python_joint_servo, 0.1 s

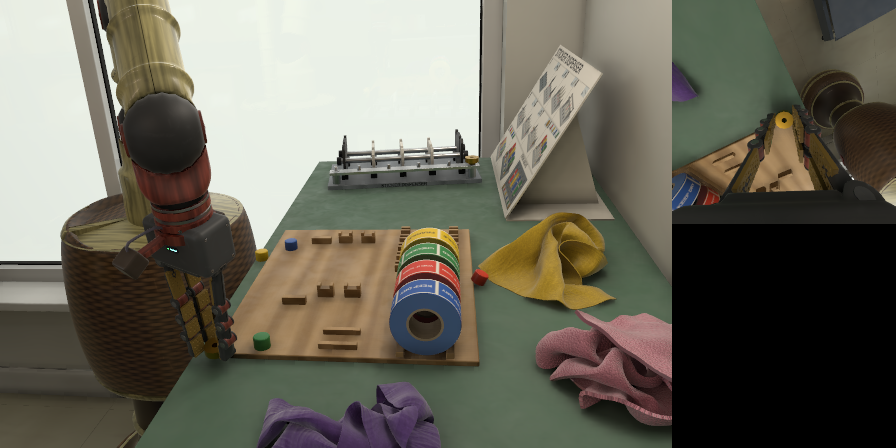R joints 58 19 28 83 4 60 -131, 347 -474 37, -3 17 -98, -94 33 9, 27. Torso joints 91. Camera 690 -1101 450, -25 90 -36, 97 24 -7
arm.servo_j([1.014, 0.324, 0.481, 1.440, 0.076, 1.054, -2.281])
arm.gripper.move(0.027)
torso.move(0.091)

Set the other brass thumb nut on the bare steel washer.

arm.servo_j([0.996, 0.253, 0.484, 1.495, 0.082, 1.065, -2.293])
arm.gripper.move(0.000)
